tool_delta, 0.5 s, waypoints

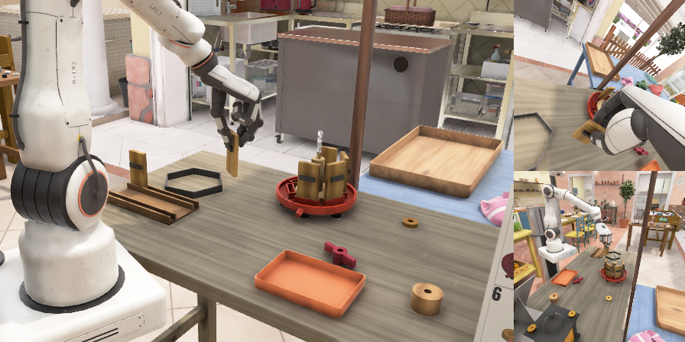R -47 407 1230, -2 100 0, 93 2 36, 7, tips 21 53 176, 34 81 178, 9 82 178, -14 61 79, -31 59 72. Base. Camera 589, 1 37 93, 100 -2 0

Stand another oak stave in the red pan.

R455623499498499531493t501515495i499493498m500493497r500500500l501499501 B500500500
